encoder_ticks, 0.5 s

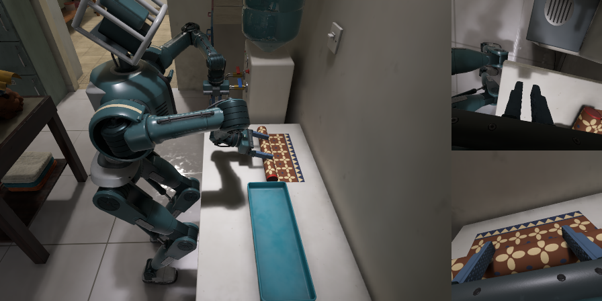R joints 101 -2 -135 108 -159 90 139, 513 -8 56, 95 -2 -30, -2 -100 0, 110. L joints 108 63 -104 137 96 -85 -18, 312 219 105, 1 0 -100, 100 -1 1, 15. Torso joints 318. Base. Camera 312 -829 752, 3 75 -66, 100 -4 0
3193,2030,509,3281,242,3067,3633,110,3271,2769,862,3604,3141,1077,1842,15,318,0,0,2048

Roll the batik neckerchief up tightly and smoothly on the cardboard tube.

3180,2039,501,3211,229,2999,3612,110,3271,2769,862,3603,3141,1077,1841,15,317,0,0,2048
